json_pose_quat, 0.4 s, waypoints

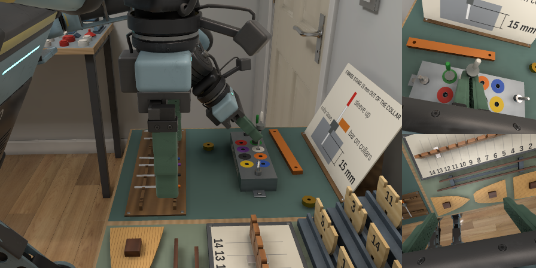R 445 -319 1085, 0 0 -100, 0 -100 0, 110. L 604 87 908, 68 1 -73, 2 -100 0, 3. Base. Camera 472 -709 1303, 2 90 -44, 100 -2 0
{"right": {"position": [0.445, -0.319, 1.085], "rotation": [0.000, -1.000, 0.000, 0.000], "gripper": 0.110}, "left": {"position": [0.604, 0.087, 0.908], "rotation": [0.003, -0.931, -0.009, -0.365], "gripper": 0.003}, "base": [0.000, 0.000, 0.000]}

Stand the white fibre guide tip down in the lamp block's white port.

{"left": {"position": [0.604, 0.088, 0.897], "gripper": 0.000}}
